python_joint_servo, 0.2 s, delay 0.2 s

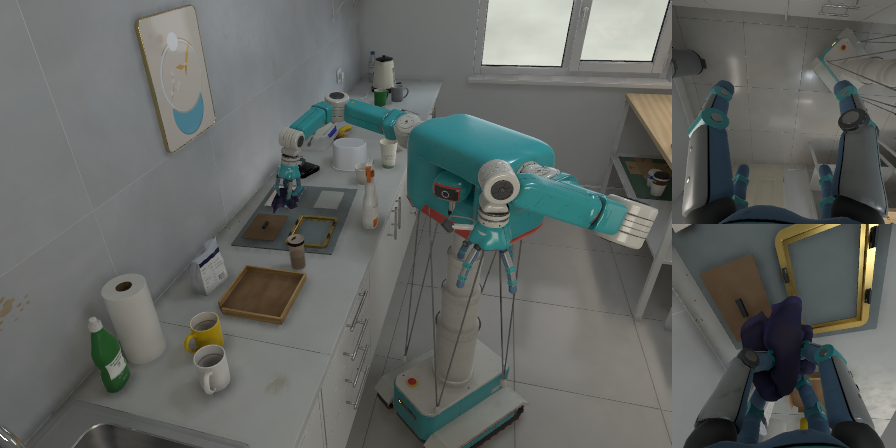R joints 63 88 -63 105 89 -77 -43, 458 -453 1034, 18 -5 -98, 26 97 0, 9, tips 0 -9 122, 15 0 121, 0 14 124, -12 0 122. L joints 80 88 -51 101 -72 110 -53, 399 416 1206, 0 0 -100, 0 -100 0, 126, tips 0 73 123, 73 0 123, 0 -73 123, -73 0 123. Torso joints 499. Base. Camera 1083 966 1852, -43 -74 -53, -85 53 -5
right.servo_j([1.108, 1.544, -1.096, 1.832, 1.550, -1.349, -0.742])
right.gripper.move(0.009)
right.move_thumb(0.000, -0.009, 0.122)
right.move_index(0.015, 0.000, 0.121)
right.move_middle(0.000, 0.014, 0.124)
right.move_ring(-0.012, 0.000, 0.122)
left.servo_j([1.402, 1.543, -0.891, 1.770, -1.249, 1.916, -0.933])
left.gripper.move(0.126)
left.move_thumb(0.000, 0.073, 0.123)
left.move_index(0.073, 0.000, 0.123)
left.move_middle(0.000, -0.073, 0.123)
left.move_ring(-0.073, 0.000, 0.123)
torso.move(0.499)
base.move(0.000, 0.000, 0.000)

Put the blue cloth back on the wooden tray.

right.servo_j([1.272, 1.259, -1.175, 1.581, 1.458, -1.345, -0.942])
right.gripper.move(0.000)
right.move_thumb(0.000, 0.012, 0.108)
right.move_index(-0.011, 0.000, 0.103)
right.move_middle(0.000, -0.019, 0.100)
right.move_ring(0.016, 0.000, 0.101)
left.servo_j([1.416, 1.539, -0.888, 1.759, -1.245, 1.933, -0.933])
torso.move(0.493)
